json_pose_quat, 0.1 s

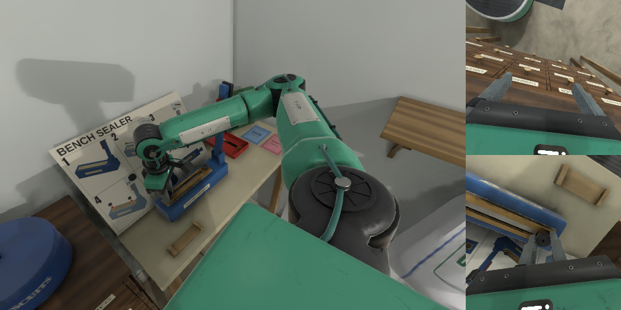R 498 -293 87, -1 0 -100, -50 87 0, 24. L 396 420 149, 0 0 -100, 0 100 0, 110. Base. Head -56 43. Camera 110 -69 629, 40 -61 -68, -83 -56 1
{"right": {"position": [0.498, -0.293, 0.087], "rotation": [0.005, 0.259, -0.966, 0.001], "gripper": 0.024}, "left": {"position": [0.396, 0.420, 0.149], "rotation": [0.002, -0.001, -1.000, 0.000], "gripper": 0.110}, "base": [0.000, 0.000, 0.000], "head": [-0.979, 0.744]}

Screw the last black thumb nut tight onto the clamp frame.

{"right": {"position": [0.497, -0.293, 0.087], "rotation": [0.004, 0.065, -0.998, 0.004], "gripper": 0.019}, "left": {"rotation": [0.003, 0.000, -1.000, 0.001]}, "head": [-0.977, 0.745]}
